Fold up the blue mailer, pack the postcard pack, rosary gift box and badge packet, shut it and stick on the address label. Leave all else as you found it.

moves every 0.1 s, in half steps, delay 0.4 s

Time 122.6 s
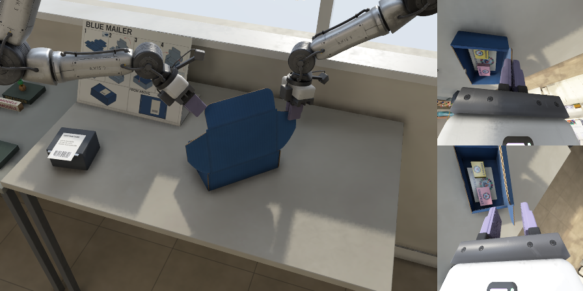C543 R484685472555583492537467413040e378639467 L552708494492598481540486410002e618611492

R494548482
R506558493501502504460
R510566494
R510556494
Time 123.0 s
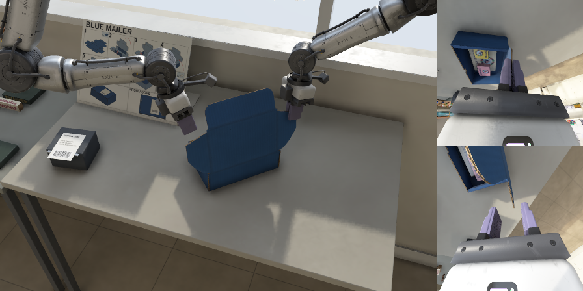C543 R478694464523597493532485407040e386642463 L552708494492598481540486410002e618611492

R505532497
R502514499
hold
R498502506501514498500 L497502505499486502500
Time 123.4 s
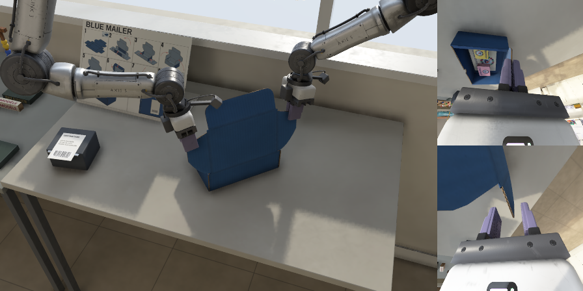C543 R480707463520598493532487406034e390644464 L552708494492598481540486410002e618611492

R496502515502538494500 L492502514497460505500
R495502528502554492500 L486504523496444507500e488518530
R499502529504558493500 L481504524496440509500e484520531
R504502526504558493500 L481504518496438507500
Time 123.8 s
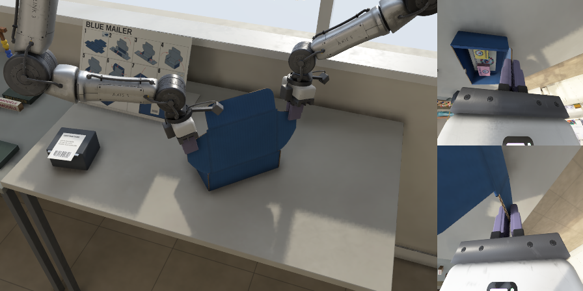C543 R480709463521597492528486405003e391644466 L552708494492598480544486411002e618611493

R506502524504558493500 L478504515498438508500
R508502527504558493500e514510566 L476504514498438508500
R512502524504558493500e519508563 L475502510496438507500
R515502522502560492500e524506568 L473502508496440507500
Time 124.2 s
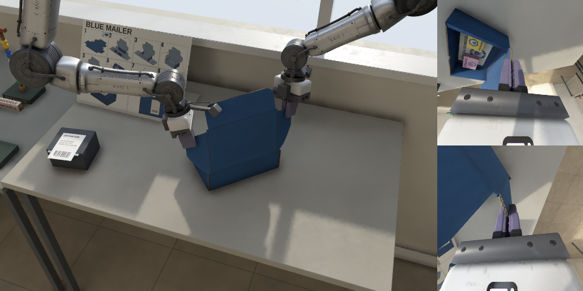C543 R479709468521597485485488402002e390647481 L549709498496597474579487440002e615615500

R517502523502560492500 L472504505496440507500
R519502522503558490500 L472504503494440507500
R519502522501556490500 L471504501492440506500e467524533
R520504520499556489500 L471504499490440508500e463526532
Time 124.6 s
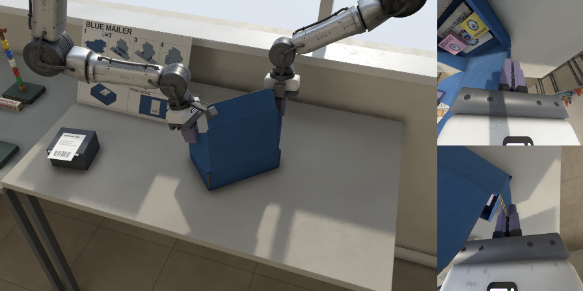C543 R481710474519596478443492418002e394649496 L543710501503596472598492483002e610620508

R522504518497558487500 L472506497488440507500e460524535
R516508519491544485500 L477510502483454502500
R503514519481520487500 L485516511477478494500
R493520521474504487500 L489522518472496489500
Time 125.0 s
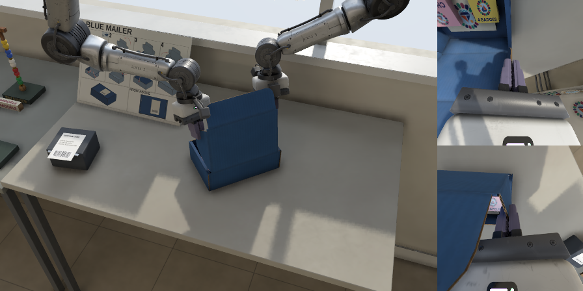C543 R485711478515594471413498451002e401649511 L537710501512595470595498530002e602625516

R491522520472500487500 L491524520470500488500
R491528520467500485500e489494512 L490530522467500485500
R488538524457502481500e497500497 L490540524457500481500
R487544526454500480500e511506488 L490544524452498479500
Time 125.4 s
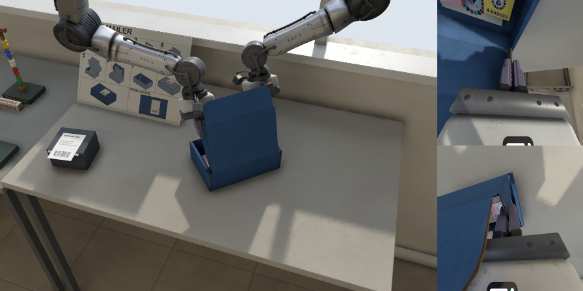C543 R486714482517588455405503469002e403646520 L533714503521588457587503549002e593630524

R491544518456500480500e529512483 L491544518456498480500
R495544513459500481500e547518477 L495544513457500481500
R498530508471500486500 L498530508469500486500
R499512504489500493500 L499512504
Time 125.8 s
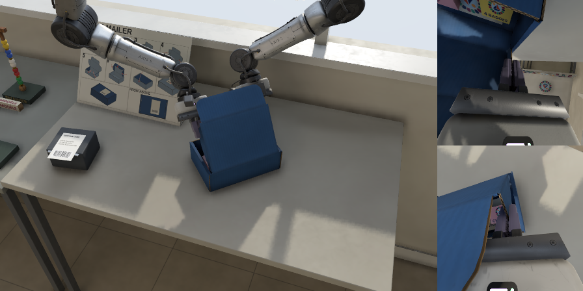C543 R484722488528566431406506467002e403646521 L531722508531567433588507547002e577636530

R502504501
hold
R500500500500500500500
hold
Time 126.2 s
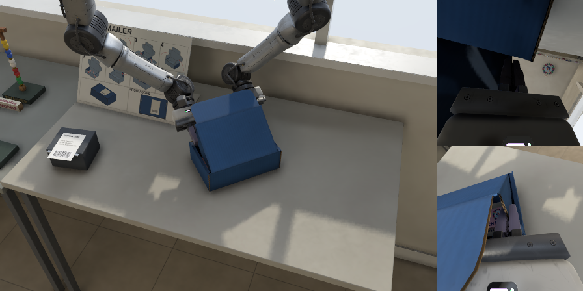C543 R483728490534546418406508466002e411649517 L530728510537547420589509546002e561642531

hold
hold
L502498501
hold
hold
L502500501498500499524
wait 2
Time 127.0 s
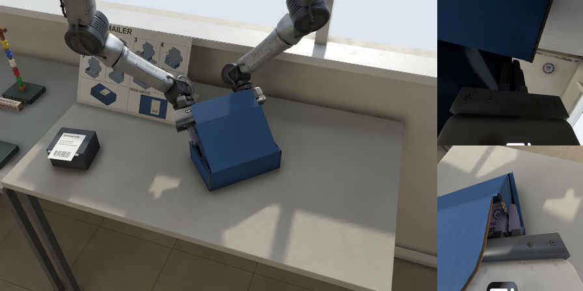C543 R483728490534547418406508466002e411649517 L530728510537548420589508546002e561642531

hold
hold
L498500499
hold
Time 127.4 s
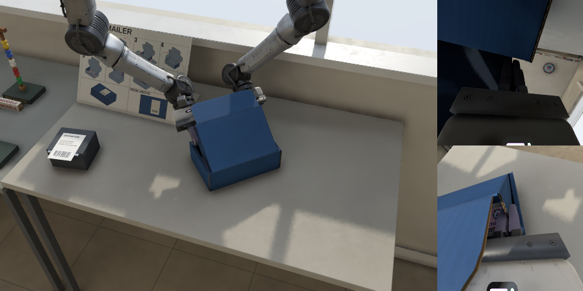C543 R483728490534547418406508466002e411649517 L530728510537547420589508545011e561642531

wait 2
L492484523502500501500
L479460557504502499474
R499500502 L503450561515514498500
L545454532530530495500e616456499
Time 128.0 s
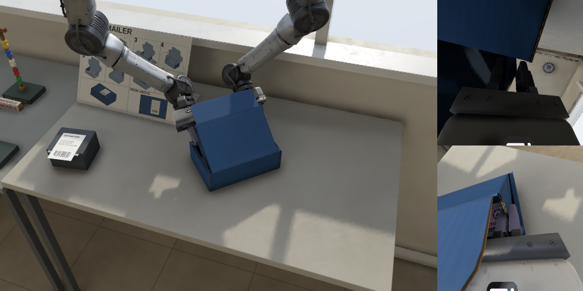C543 R483728490534547418406508466002e411649517 L530728510537547420589508546026e561642531

L578464502541540494500
L576472485543544493500
L558482474540544490500
L544492460538546489500
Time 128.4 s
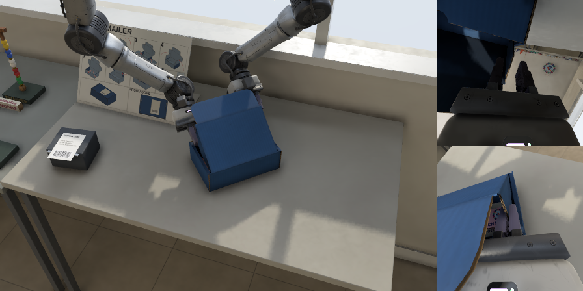C543 R483728490534547418406508466002e411649517 L530720520532554422592504539026e573635535

L530502450536548489500
L521508442535548486500e554478427
L514512438535548486500
L510514437535548486500
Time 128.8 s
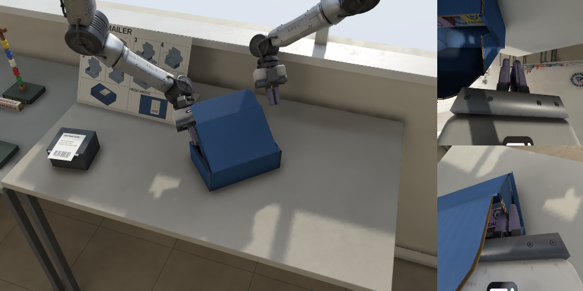C543 R484728490534547419406508466002e411649517 L545715516512575436599489506000e599624524

L510514437535550486500
L508514436535550486500
L497516433533550486500
L474522431530548487500e484524411
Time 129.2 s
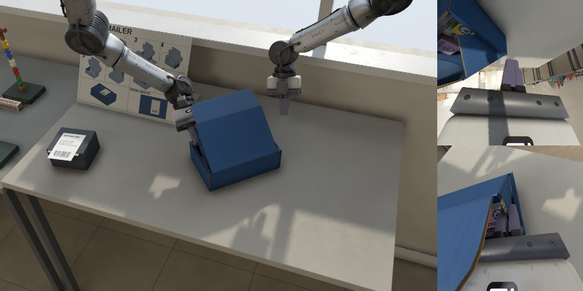C543 R483728490534547418406508466002e411649517 L549716503500590456593483466000e609620508

L450528431525544490500e463538410
L430532434520538493500e446548420
L422534443517534496500e436550428
L418536443515532498500e427550429
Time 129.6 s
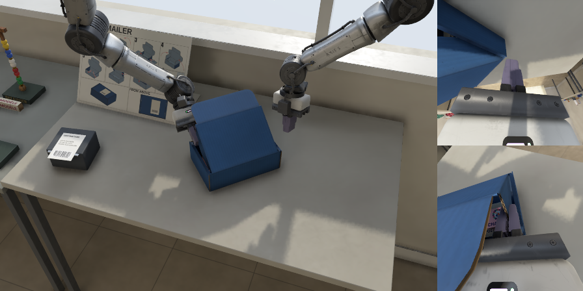C543 R483728490534547418406508466002e411649517 L549720489498598480571488431000e610621491

L422544457511524497500e423548445
L427554477507512498500e421548469
L448560495e430540490
R500500500501500498524 L472558505500502500500
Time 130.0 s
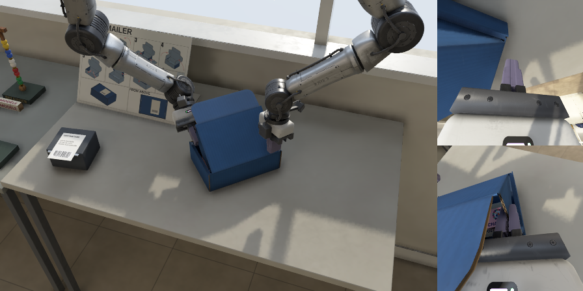C543 R483728490534547418406508466002e411649517 L534727475499600496548497412000e597632474

L492542508
L499518504
hold
hold
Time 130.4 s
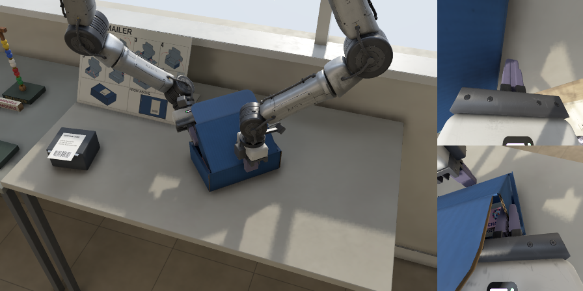C543 R483728490534547418406508466002e411649517 L520739470500600500540500408000e581641470

hold
hold
hold
hold
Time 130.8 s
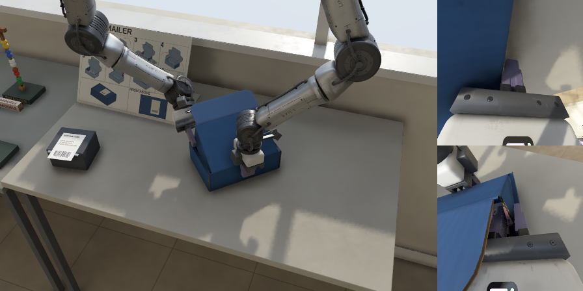C543 R483728490534547418406509466026e411649517 L519743471500600501539501408000e580642471

R490484524
R474460559500500500474
R463444586
R461438585
R478434577499500502500
R500434572503498505500
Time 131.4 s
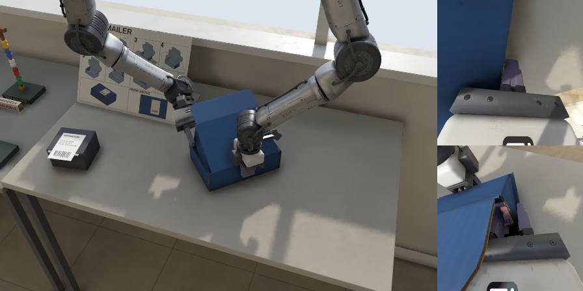C543 R482726493534547419406509466026e407647521 L519743470500600501540501408000e580642471

R539444558508496508500
R575456536511494513500
R597468515512492516500
R597474502513492514500
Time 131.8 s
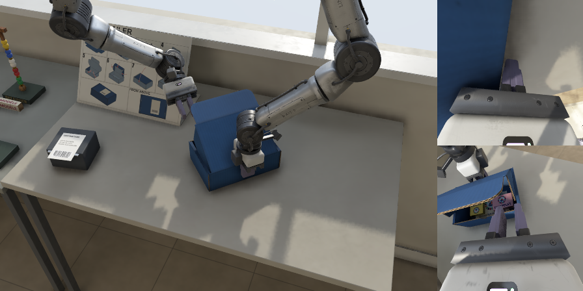C543 R476712511534548419406508465010e397640532 L519743471500600501539501408000e580642471

R569482497508494508500
R529492499503498503500
hold
hold
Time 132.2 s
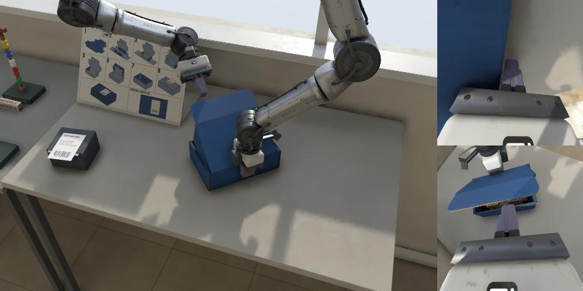C543 R493703518532558426408502461000e408638539 L519743471500600501540501408000e580642471

R500500500500500500500
hold
hold
R500502500
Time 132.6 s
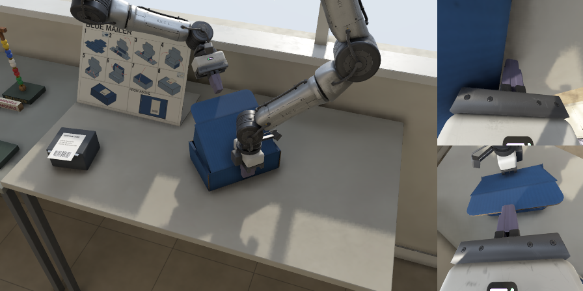C543 R499701518532561428408500460000e411638540 L519743471500600500540500408000e580642471

R504514493500502500500 L499500502
R505528487 L496500501
R504540493500502500500
R498548499 L498502501
R499554496
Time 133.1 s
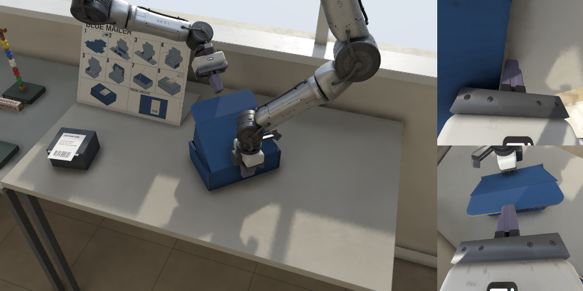C543 R499702517531561427408500460000e412639539 L519743471500600500540500408000e580642471

R503556490 L499504502
R505558483
R508556475
R510552468 L500504500
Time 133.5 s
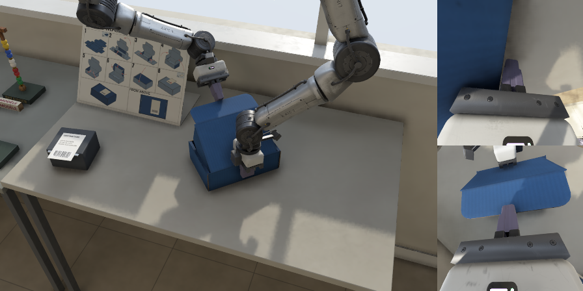C543 R499712517531561427408500461000e417641536 L519743471500600501539501408000e580642470

R513546466 L500506500
R513536466
R512524468 L500504500
R507514479
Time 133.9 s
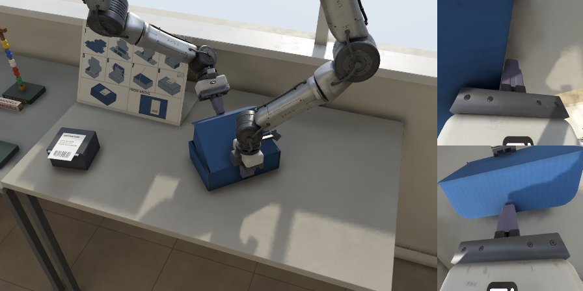C543 R501724514531561427408500461000e425644531 L519743471500600501539501408000e579642470

hold
hold
hold
hold
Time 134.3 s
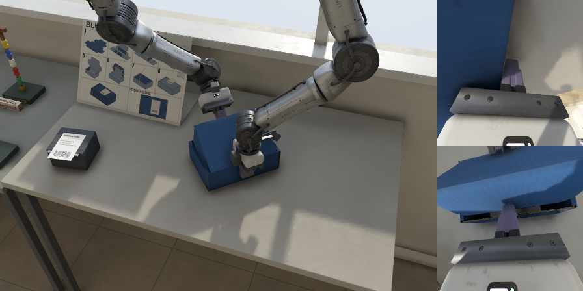C543 R503729508531561427408500461000e431646526 L519744471500600501539501408000e579642471

R501500498500502500500 L500508500
R501500498500504500500 L498514499
R501500498 L498520499
L498520499
L500520500
R501498498 L500522500
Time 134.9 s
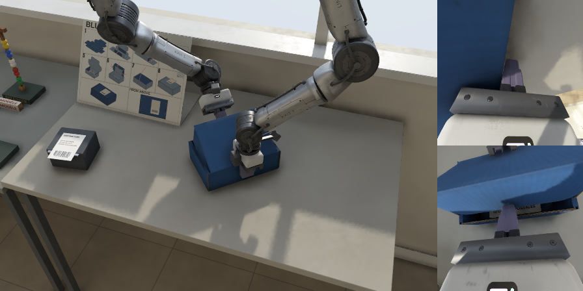C543 R503730508530561427408500462000e432646526 L519744471500600501539501408000e579642471

R498496499
R498492501
R494486509
R492476516501500502500
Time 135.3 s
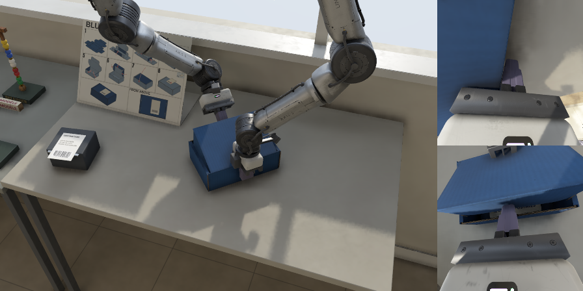C543 R503730509530562427407500463000e432645526 L518746471499600502539502408000e577643470

R490454522514500508500 L499512502
R492432523528500511500
R504448486536500513500e462482534
R521484443539500516500e504500501
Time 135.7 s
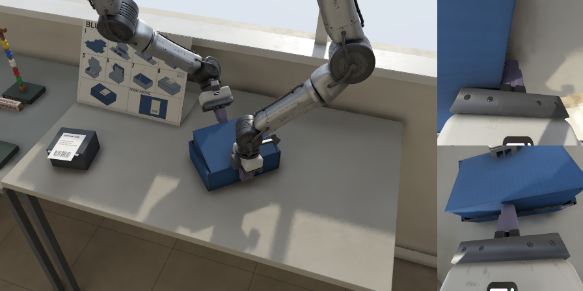C543 R502727511530561427407500463000e429645529 L518747470499600502539502408000e577643471

R525526434541500517500
R519560457543500517500
R507568481532500512500
R502554492
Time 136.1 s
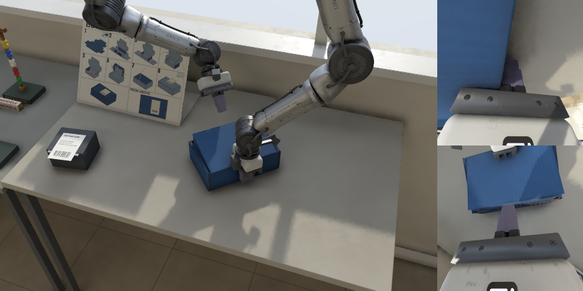C543 R502717510523579443407500463000e421642536 L518748471499600501539501408000e576643471

R496536501
R498522499
R498512499
hold
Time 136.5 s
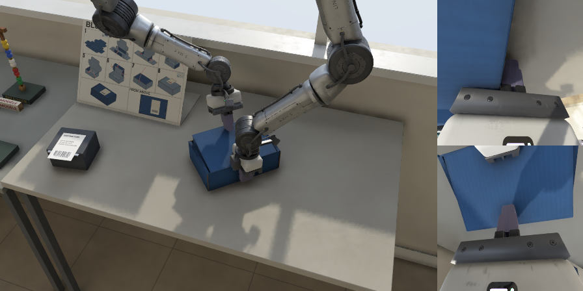C543 R506728502514593465407500463000e430645529 L519748471500600501539501408000e576644471

hold
R496466499503500503500 L505460495
R491432496509500504534e469490523 L509418490
R482426491512500503500e457490522 L515402491
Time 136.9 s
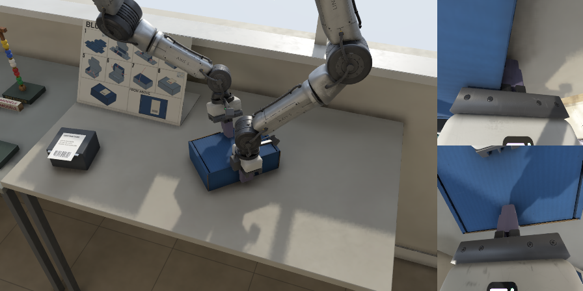C543 R506732502514593465407500463000e432645528 L518748471500600500540500408000e576644472

R466432481509500504500e452492518 L515404498500500500534
R452436477509500504500 L525408507
R452444477509500504500 L542414515e566454501
R471466484 L555420518
